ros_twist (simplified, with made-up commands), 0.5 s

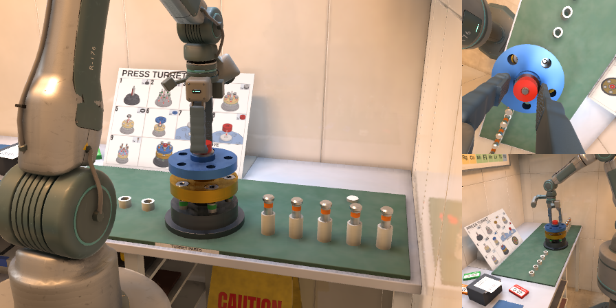R 499 78 192, 1 0 -100, 92 40 0, 52. Base. Camera -405 -563 556, 80 50 -34, 53 -85 -1

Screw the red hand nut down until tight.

twist: {linear: {x: -0.042, y: 0.023, z: 0.000}, angular: {x: -0.02, y: -0.01, z: 2.16}}
gripper: {position: 0.052}
cmd_vel: {linear: {x: 0.000, y: 0.000}, angular: {z: 0.000}}
